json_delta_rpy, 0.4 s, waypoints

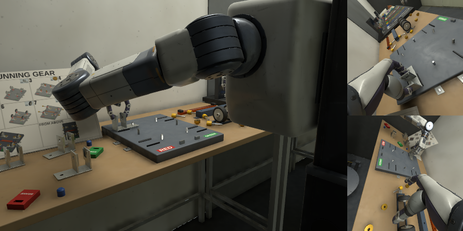R 404 -293 992, 1 0 -100, 47 88 0, 96, tips 15 -12 123, 24 105 124, 6 106 125, -10 40 66, -21 39 60. L 628 150 909, 0 0 -100, -1 100 0, 36, tips 16 -21 124, 23 -72 125, 7 -72 126, -10 -43 56, -22 -42 51. Base. Camera -287 601 1164, 76 -60 -25, -62 -78 -2

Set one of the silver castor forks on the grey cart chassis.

{"right": {"position": {"x": -0.1, "y": 0.0, "z": 0.0}, "thumb": {"thumb_x": -0.2, "thumb_y": 0.3, "thumb_z": 0.1}, "index": {"index_x": -0.4, "index_y": 0.2, "index_z": -0.1}, "middle": {"middle_x": -0.4, "middle_y": 0.0, "middle_z": 0.0}, "ring": {"ring_x": 0.0, "ring_y": 0.1, "ring_z": 0.5}, "little": {"little_x": 0.2, "little_y": 0.2, "little_z": 0.1}}, "left": {"position": {"x": 0.3, "y": -0.3, "z": -4.1}, "grip": 0.22, "thumb": {"thumb_x": 3.1, "thumb_y": -30.9, "thumb_z": -10.0}, "index": {"index_x": -1.7, "index_y": 16.4, "index_z": -4.1}, "middle": {"middle_x": -0.9, "middle_y": 15.8, "middle_z": -5.4}, "ring": {"ring_x": -0.2, "ring_y": 0.1, "ring_z": 0.1}, "little": {"little_x": 0.4, "little_y": 0.0, "little_z": 0.0}}}
